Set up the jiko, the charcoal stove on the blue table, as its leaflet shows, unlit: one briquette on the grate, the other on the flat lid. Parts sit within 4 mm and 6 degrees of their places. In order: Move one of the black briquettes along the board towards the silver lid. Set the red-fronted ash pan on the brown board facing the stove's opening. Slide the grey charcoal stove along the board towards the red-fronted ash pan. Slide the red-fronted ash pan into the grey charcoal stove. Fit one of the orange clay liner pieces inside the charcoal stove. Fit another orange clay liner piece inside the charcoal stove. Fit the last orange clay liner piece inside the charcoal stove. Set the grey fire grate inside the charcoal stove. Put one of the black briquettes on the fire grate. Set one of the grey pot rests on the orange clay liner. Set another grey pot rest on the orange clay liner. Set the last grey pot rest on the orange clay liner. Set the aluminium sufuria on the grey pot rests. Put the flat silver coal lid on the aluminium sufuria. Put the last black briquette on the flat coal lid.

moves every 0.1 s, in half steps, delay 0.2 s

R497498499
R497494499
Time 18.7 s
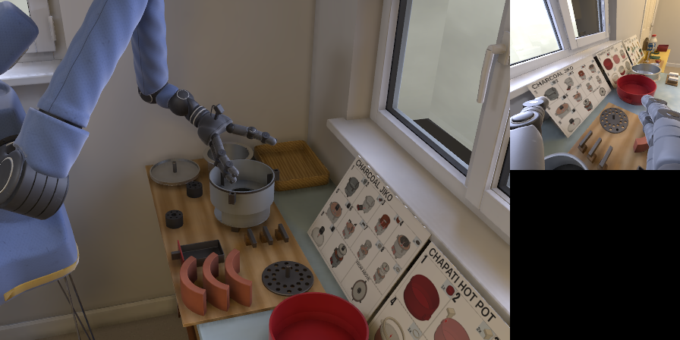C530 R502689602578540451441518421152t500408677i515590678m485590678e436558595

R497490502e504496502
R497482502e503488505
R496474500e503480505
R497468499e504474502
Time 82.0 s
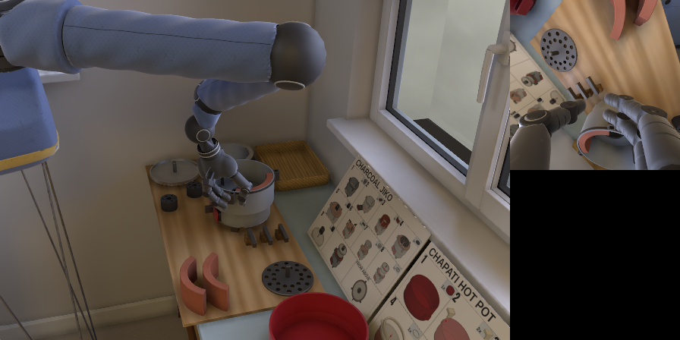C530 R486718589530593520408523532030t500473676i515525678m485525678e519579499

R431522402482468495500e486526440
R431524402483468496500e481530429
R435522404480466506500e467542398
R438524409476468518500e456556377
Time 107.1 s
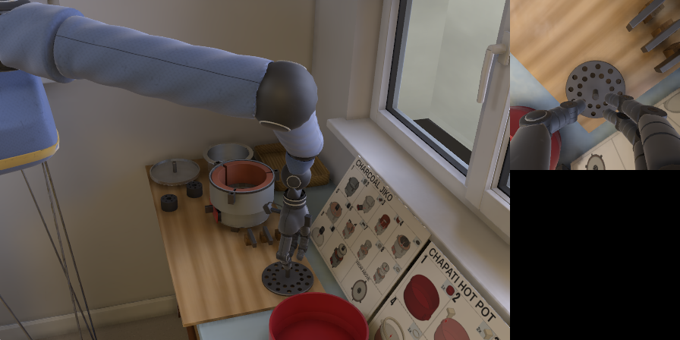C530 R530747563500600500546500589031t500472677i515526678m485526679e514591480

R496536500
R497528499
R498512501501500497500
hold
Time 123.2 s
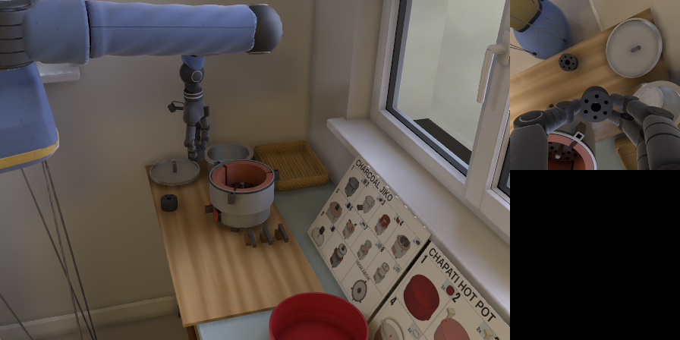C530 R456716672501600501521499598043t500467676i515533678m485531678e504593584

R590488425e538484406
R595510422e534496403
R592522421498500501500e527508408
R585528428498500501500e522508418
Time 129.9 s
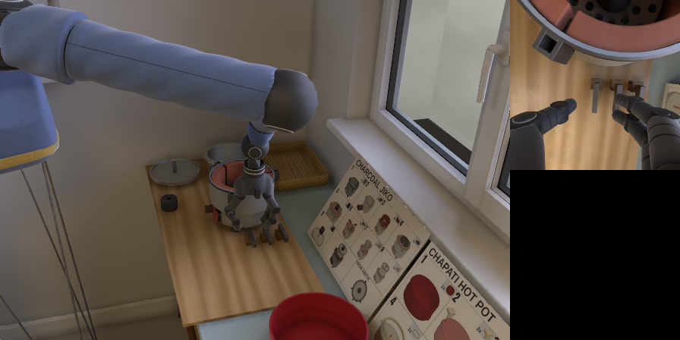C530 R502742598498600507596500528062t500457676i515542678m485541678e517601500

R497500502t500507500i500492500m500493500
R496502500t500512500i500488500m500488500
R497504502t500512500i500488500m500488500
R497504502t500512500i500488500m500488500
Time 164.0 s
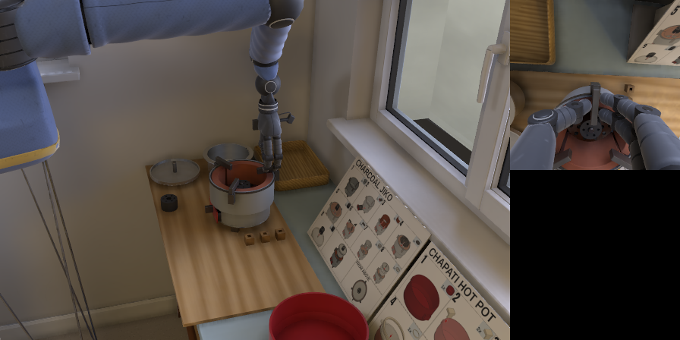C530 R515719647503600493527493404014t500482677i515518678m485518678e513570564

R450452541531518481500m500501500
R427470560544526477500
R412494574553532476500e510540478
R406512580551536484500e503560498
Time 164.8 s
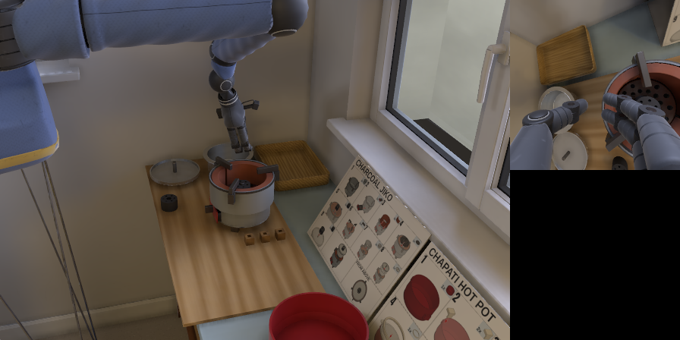C530 R493711669525591532498534406024t500476677i515523678m485522678e515575559

R416534576516528518500
R429554563512524516500
R442570551510520512500e473578540
R463582535507514507500e476574529
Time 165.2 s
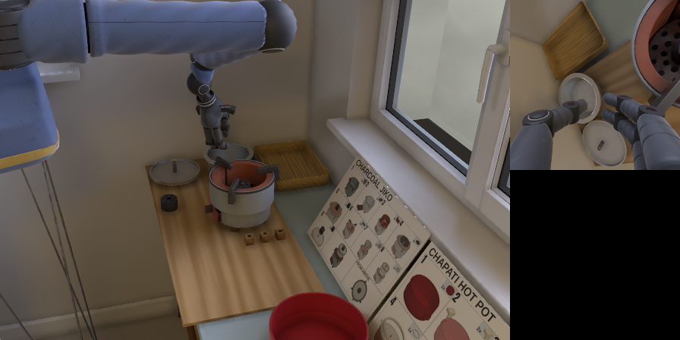C530 R475717686523589539472544415024t500476677i515523678m485522678e510589572

R481584519507506503500e481568512
R495568508
R499546503
R499522503
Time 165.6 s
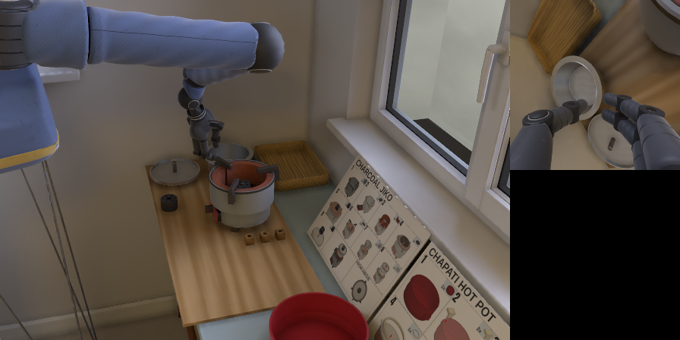C530 R466733694521589541459546421024t500476677i515523678m485522678e504604579

hold
R498498501
hold
hold
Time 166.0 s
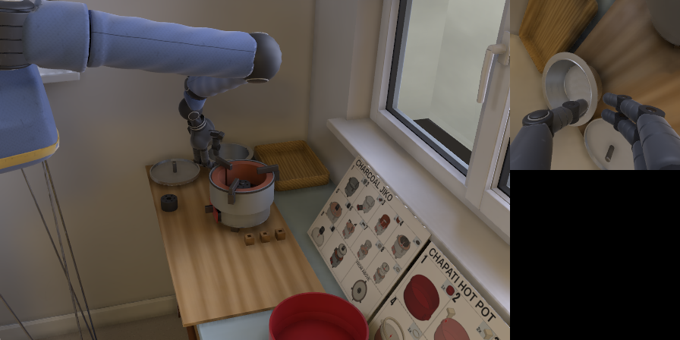C530 R466739695521588542460547421024t500476677i515523678m485522678e503608579

hold
R499504503t500496500i500504500m500504500
R499510506t500492500i500508500m500508500
R500512507
R501512506
R505522511t500498500
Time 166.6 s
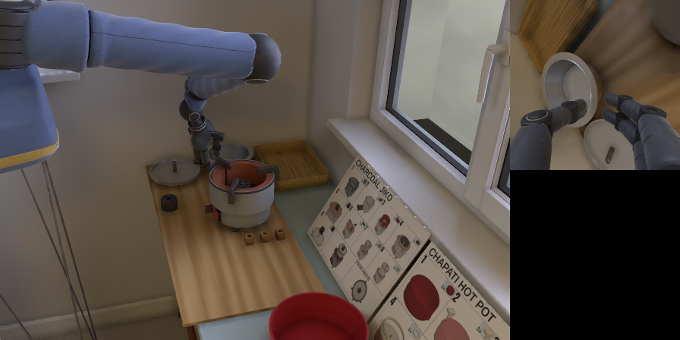C530 R467741695521588542460547421031t500473677i515526678m485526678e503609579

R507532515
R506536517
R507534519
R505528516502500499500
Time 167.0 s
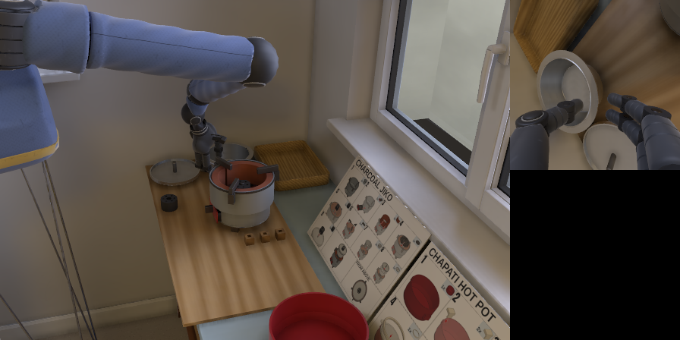C530 R468746697521588542460547421040t500468677i515530678m485530678e501612581

R502522511
R500510504
hold
hold
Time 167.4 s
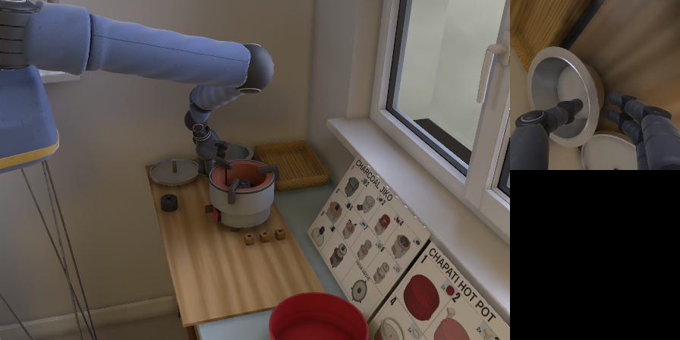C530 R470753701521588542460547421040t500468677i515531678m485530678e499617583

R498498501
Rt500504500i500496500m500496500
Rt500505500i500495500
Rt500505500i500495500m500496500
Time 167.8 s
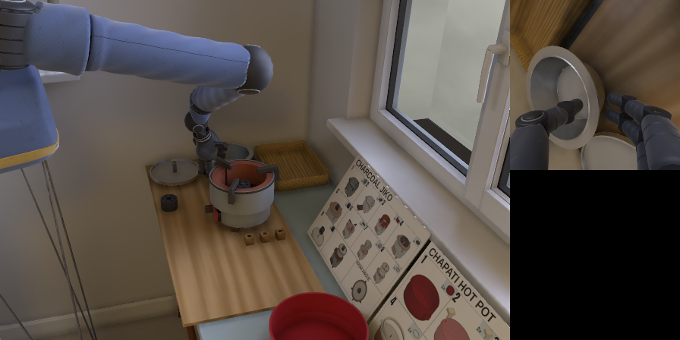C530 R470753701521588542460547422040t500468677i515530678m485530678e499617583

Rt500505500i500495500m500496500
Rt500505500i500495500m500496500
Rt500505500i500495500m500496500
Rt500505500i500495500m500496500
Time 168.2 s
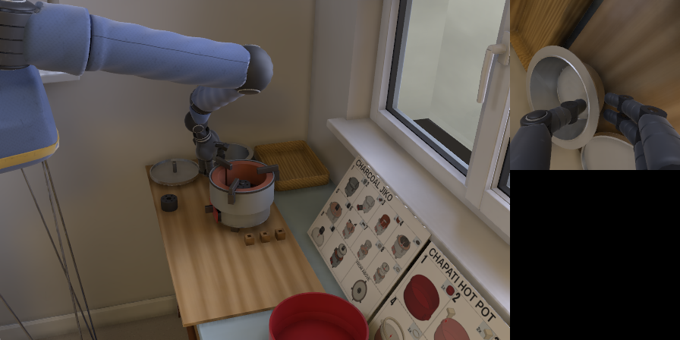C530 R470753701521588542460547422026t500475677i515524678m485524678e499617583

Rt500505500i500495500m500496500
Rt500505500i500495500m500496500
Rt500505500i500495500m500496500
Rt500505500i500495500m500496500
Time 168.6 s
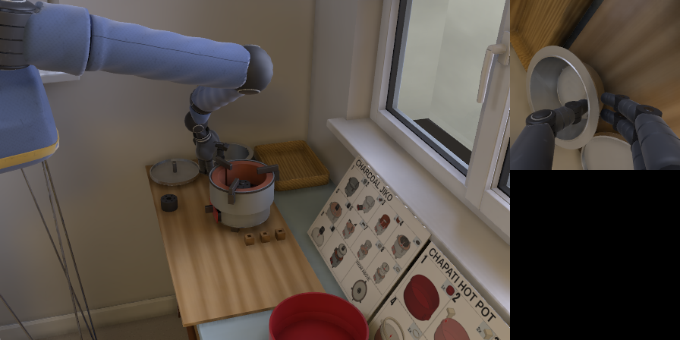C530 R470753701521588542460547422016t500481677i515518678m485520678e499617583

Rt500505500i500495500m500496500
Rt500505500i500495500m500496500
Rt500505500i500499500m500496500
Rt500500499m500496500
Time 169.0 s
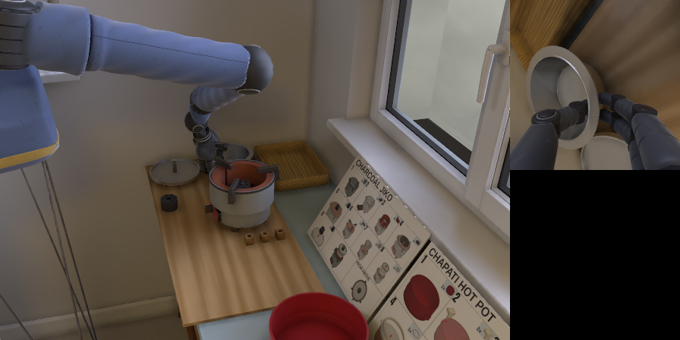C530 R470753701521588542460547422005t500487677i515513679m485516678e499617583

Rt500499499m500495500
Rt500505498i500495498m500498499
Rt500516494i500488495m500492496
Rt500524489i500482492m500486493
Rm500485493
R497494499i500482492m500484493
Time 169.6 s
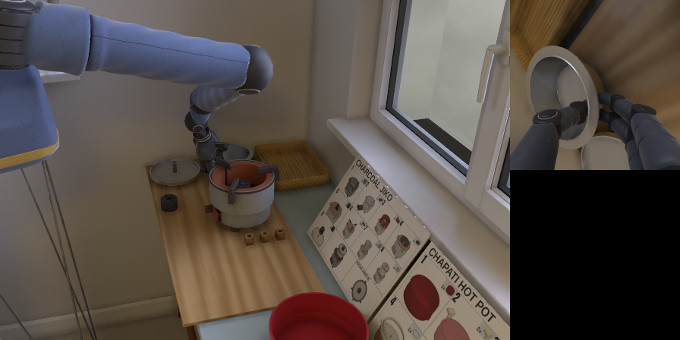C530 R470753701521588542460547421001t500489676i515512678m485512678e499617583

R498476501t500521489e504484502
R497452499t500523488i500480491m500483492
R497420495502502499500t500524487m500482492
R498398485
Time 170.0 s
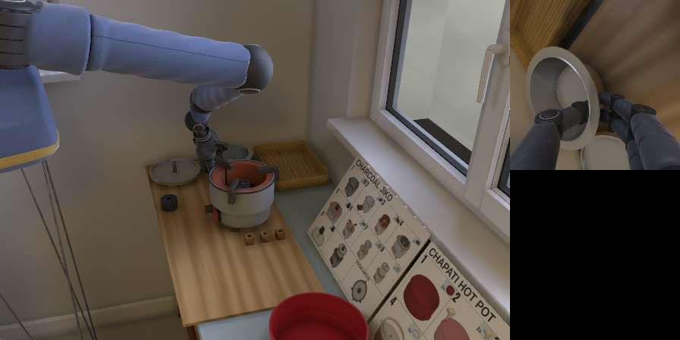C530 R470752701521588542460547421000t500491676i515512678m485512677e499616583

R502384473499504498500m500481491e529434475
R503384456499506498500e531430466
R506392437500510500500e533434451
R507404420500512500500e532438442
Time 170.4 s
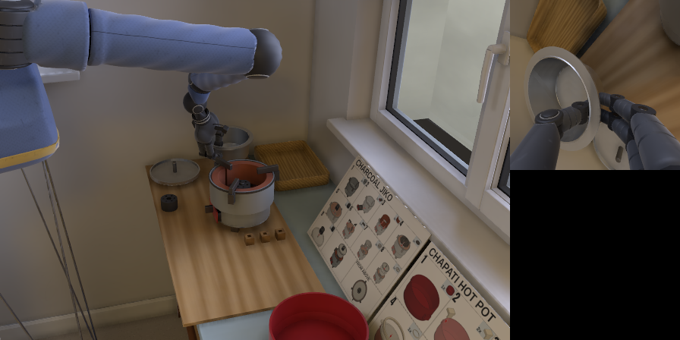C530 R470730696522588541458547422000t500491676i515512678m485512677e506600577

R507422406499514498500e532450435
R510436395499516498500e527458431
R511444389499518498500e529462425
R511448387500518500500e523464420
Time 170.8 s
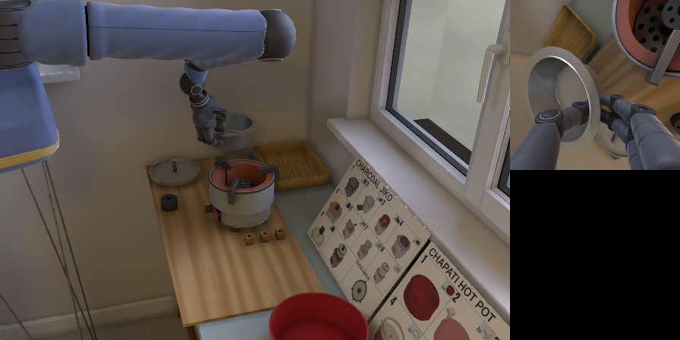C530 R472713681525588540453547426000t500491676i515512678m485512677e511591567

R509450386499518498500e522466422
R510450385499518498500e517464421
R509456386499518498500e519464422
R511470389499516498500e514470420
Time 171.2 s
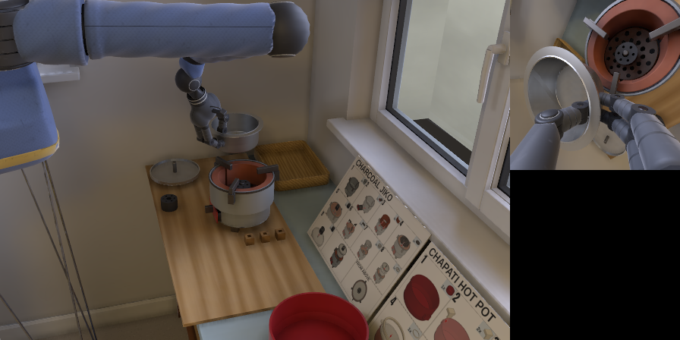C530 R476702658530588537444547432000t500491676i515512678m485512677e517583551

R509500402497514499500
R508528419497512499500
R502542451499508498500
R498540482
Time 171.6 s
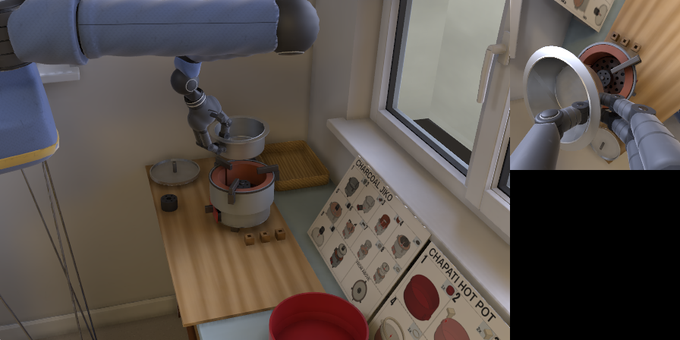C530 R478696635534588533437547439000t500491676i515512678m485512677e520577535

R496524498
hold
hold
hold
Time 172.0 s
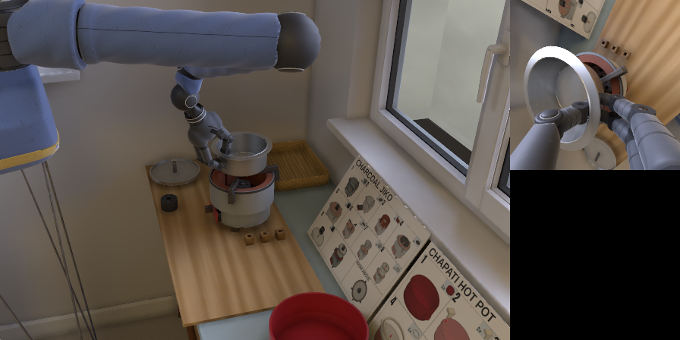C530 R479705628535588531435547441000t500491676i515512678m485512677e520583531

R496496498
hold
hold
hold
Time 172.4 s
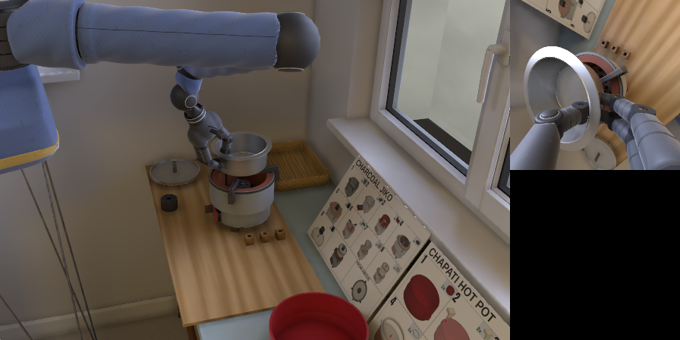C530 R479705628535588531435547441000t500491676i515512678m485512677e520583531

hold
hold
R494496501
hold
hold
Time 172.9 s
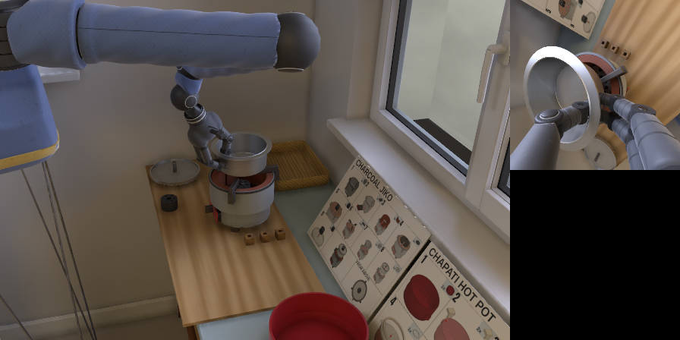C530 R479705628535588531435547441000t500491676i515512678m485512677e520583531

hold
R498500501499500503500
R498504501499500506500
R497508499
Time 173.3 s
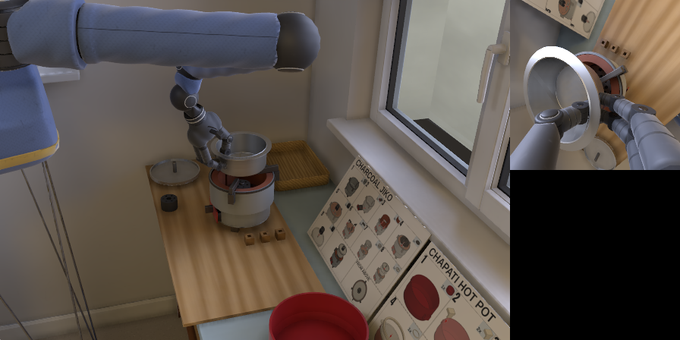C530 R479705628534589531434546440000t500491676i515512678m485512677e520584531

R496508500
R496508500
R497506502
R498502501e500498493
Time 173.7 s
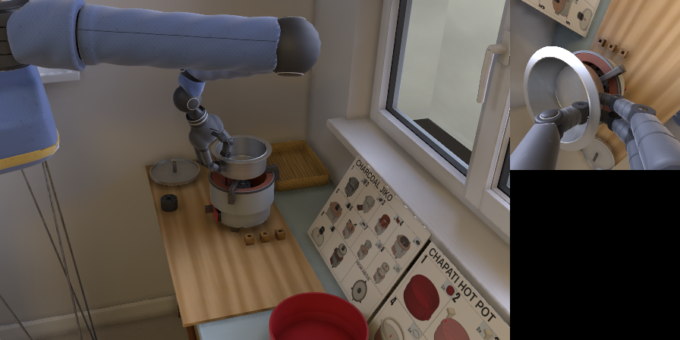C530 R479707628532590530433544440000t500491676i515512678m485512677e520585530

R497500499e500496493
R496498500e499502491
Re498508489
R497498502500500500500
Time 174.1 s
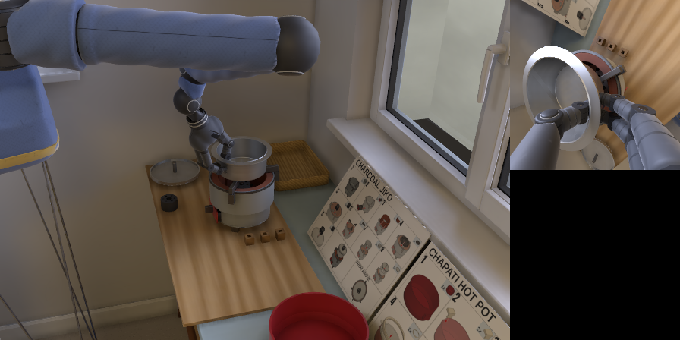C530 R479709628532590530433544440000t500491676i515512678m485512677e520585530

hold
R498496501
R498498501500500500500t500517491i500485493m500485493
R497498502t500506497i500495498m500495498
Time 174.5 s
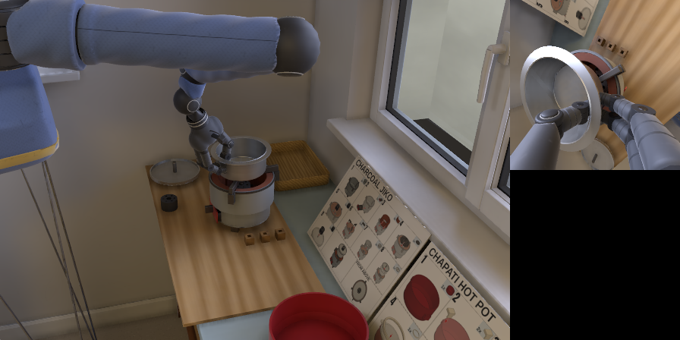C530 R479709628532590530433544440000t500491676i515511678m485512677e520585530

R494498501t500499500i500501500m500501500
Rt500498500i500502500m500502500
R496498500t500498500i500503500m500503500
R496494500t500497499i500504500m500505500
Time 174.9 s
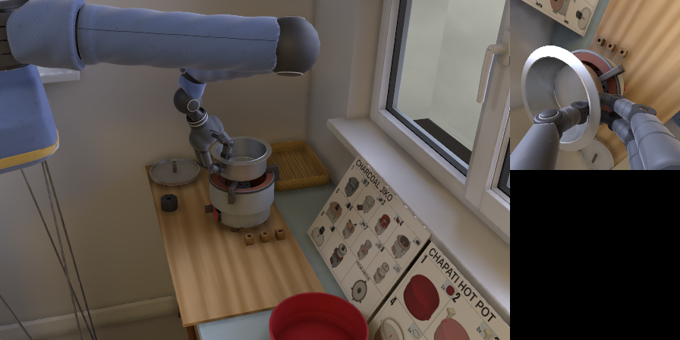C530 R479709628532590530433543440002t500488677i515513678m485513677e520585530

R494490499t500486499i500512500m500512500
R490472495t500477499i500519500m500520500
R485450491t500480500i500516500m500515500
R478424490t500490501m500509501
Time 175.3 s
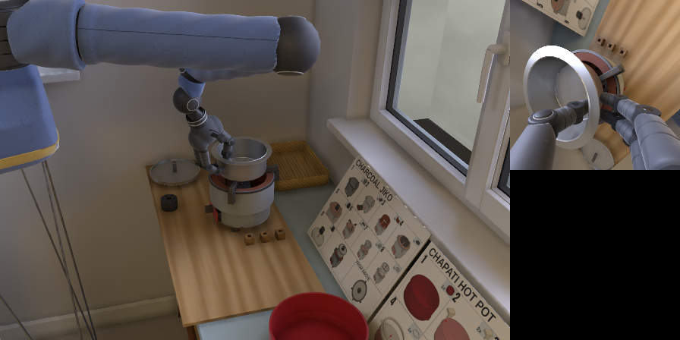C530 R478706628532590530433544440026t500475676i515524678m485524677e520584530

R472416501498498504500e503436512
R458452545495494508500e498464549
R446502591496488509500e493506582
R439538614498484508500
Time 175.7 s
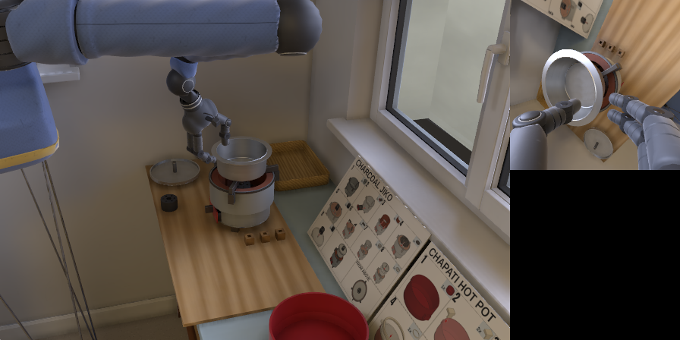C530 R474693627530590530433543439046t500465677i515533678m485533678e520575531

R441546613504484507500
R439552607507486503500
R439554602507486500500e476562579
R438554605507484500500e471558577
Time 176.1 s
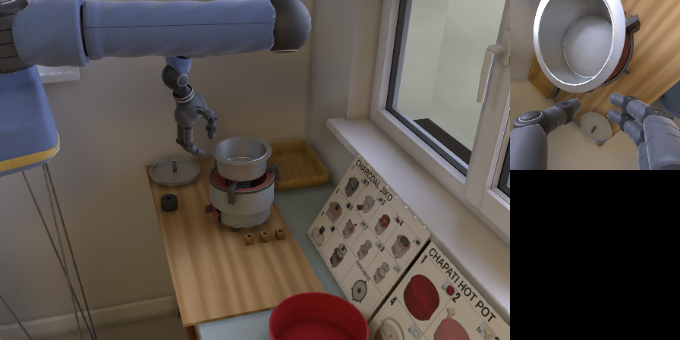C530 R462701650522592532437539432046t500465677i515533678m485533678e517580551

R439556607507484500500e467558575
R438560605506486501500
R441556605504486500500
R443556604503486501500
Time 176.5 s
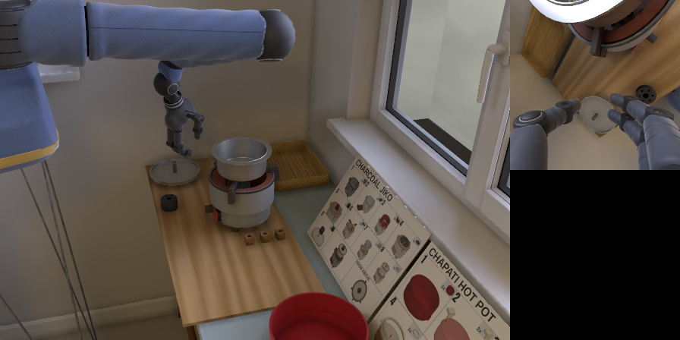C530 R449713672518591538445541427046t500465677i515533678m485533678e510592570

R442560600498486501500e448552580
R448564594484488505500e434540598
R454570588470490509500e419534612
R461574574461492513500e408538612
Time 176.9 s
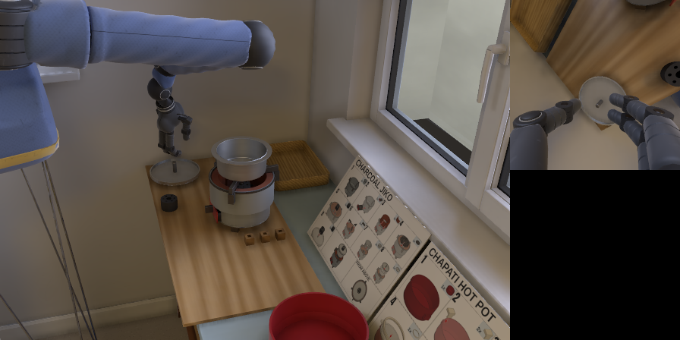C530 R437726694513592537452539422046t500465677i515533678m485533678e500603588

R470576557459494514500e400538608
R482564535464496511500e410534587
R491550515472498508500
R497528502483500503500
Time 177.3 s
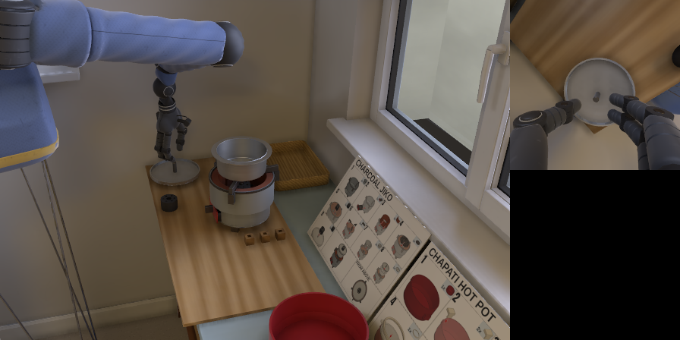C530 R430743708503599511454511412046t500465677i515533678m485533678e481611611

R499508498
hold
hold
hold
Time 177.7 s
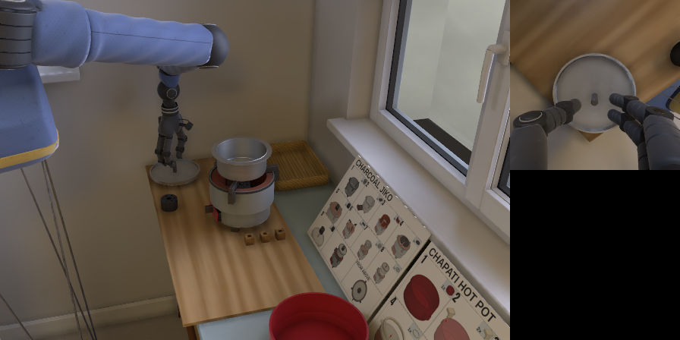C530 R430748708500600500454500411046t500465677i515533678m485533678e471615620

hold
hold
R499498498
R501498497
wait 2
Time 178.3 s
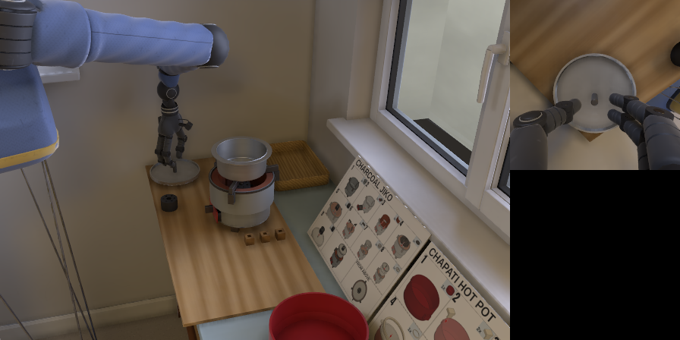C530 R430748708501600500455501411046t500465677i515533678m485533678e471615620

hold
Rt500497500i500502500m500503500
Rt500480503i500520503m500520502
Rt500451500i500543500m500543500
Rt500432487i500570488m500570488
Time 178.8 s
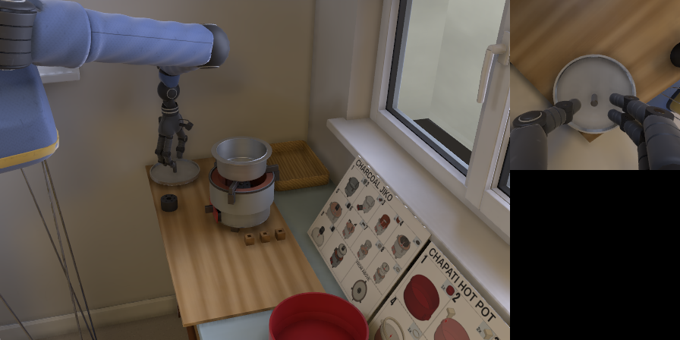C530 R430748708501600500454501411049t500463677i515535678m485535679e471615620

Rt500440479i500562482m500556485
Rt500463481i500542481m500540482
Rt500483489i500519488m500520488
Rt500493495
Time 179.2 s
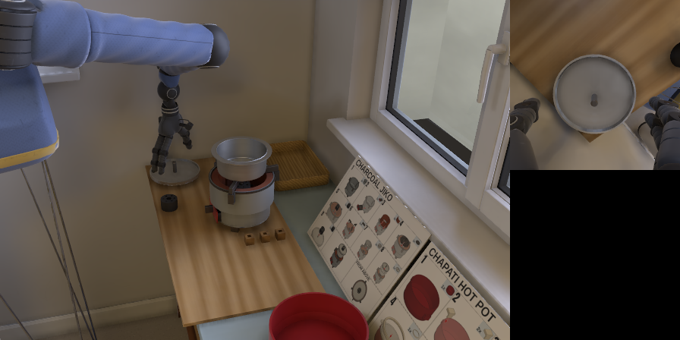C530 R430748708501600500454501411152t500392665i515606668m485603670e471615620

Rt500498498
Rt500499498
Rt500504503i500497502m500497502
R497504499t500506504i500498501m500499500
R498512501t500503503i500497502m500498501
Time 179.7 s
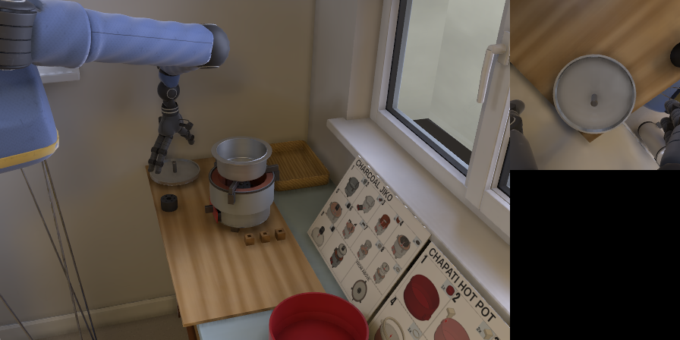C530 R430748708501600500454501411152t500381657i515617661m485618661e471615620

R498516501t500504503i500497502m500498501
R498516501t500508505i500493504m500494504
R498530501t500499499i500499500m500498501
R499546498
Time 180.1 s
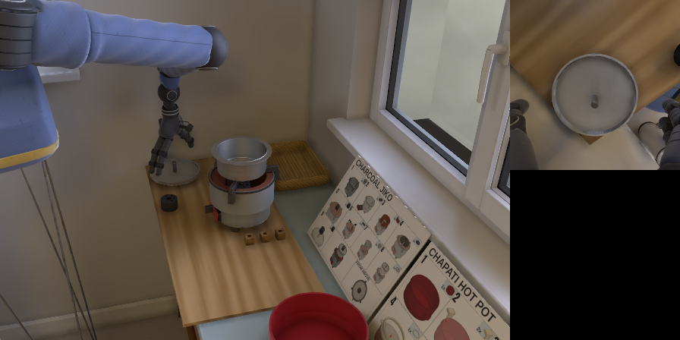C530 R430751709501600500454501411152t500386661i515615662m485615662e470616620

R498550497i500503498
R500540500m500501499
R497522499
R499506498
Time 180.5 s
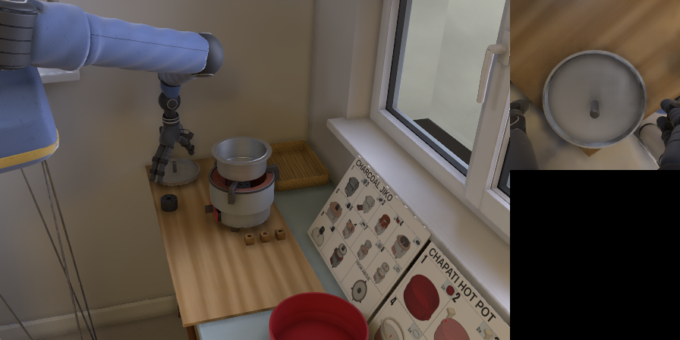C530 R430759709501600500455500411152t500386661i515613663m485613663e467622621

R499498498
hold
Rt500503503i500496503m500496503
Rt500505504i500495504m500495504
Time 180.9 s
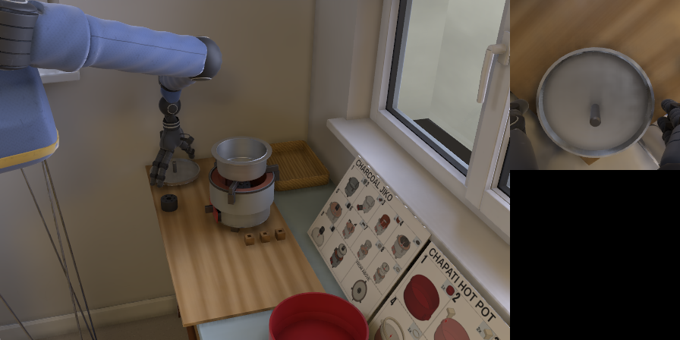C530 R430762709501600500454501411152t500385660i515614663m485614663e466624621

Rt500505504
Rt500506504i500494504m500495503
Rt500504504i500493505m500493505
Rt500504503
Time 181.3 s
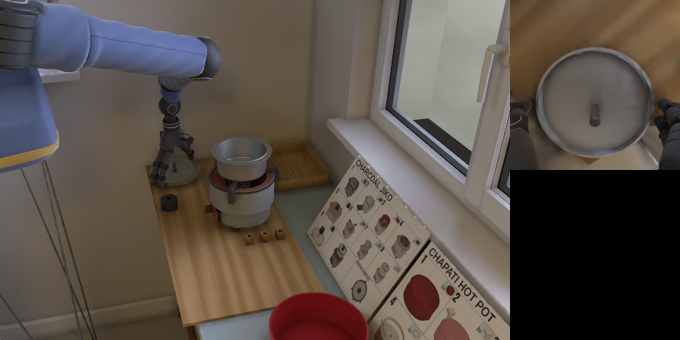C530 R430762709501600500454501411152t500389664i515609666m485610666e466624621

Rt500504503i500495504m500495504
Rt500506504i500495504m500495504
Ri500494504m500494504
Rt500504503i500499500m500498501
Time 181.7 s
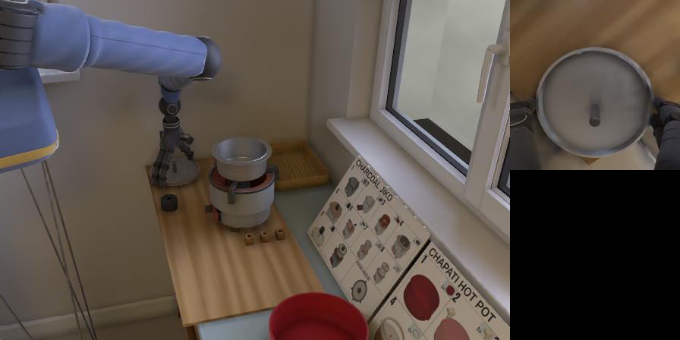C530 R430762709501600500454501411152t500395668i515603671m485603671e466624621

Rt500507503i500491504m500492503
Rt500517507i500483507m500484506
R497496499t500527510i500475509m500476509
R498478501i500476509
R500452500
